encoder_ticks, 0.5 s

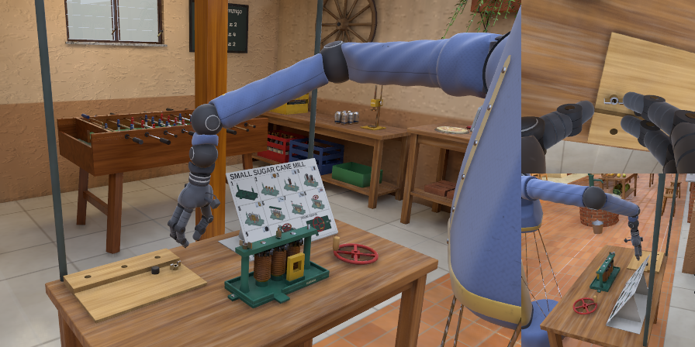R joints 91 42 -113 90 -61 -9 67, 864 -322 127, 19 -2 -98, 34 94 5, 32, tips 0 -28 177, 15 27 178, -15 27 178. Torso joints 853. Base. Camera 220 802 685, 34 -90 -27, -93 -36 3
3078,2527,764,3071,1354,1951,2815,32,0,-28,177,15,27,178,-15,27,178,853,0,0,2048

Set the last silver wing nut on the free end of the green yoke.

3053,2432,749,2855,1309,2115,2708,32,0,-28,177,15,27,178,-15,27,178,851,0,0,2047
